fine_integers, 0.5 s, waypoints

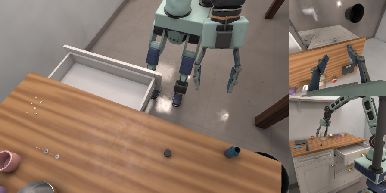R 547 252 1096, 38 21 -90, -15 97 17, 79. Camera 876 181 1514, -45 -22 -87, -38 92 -4
54704,25214,109606,-1596,27234,2762,7854

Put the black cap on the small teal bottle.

60880,23103,106346,-15263,21982,-3175,6728
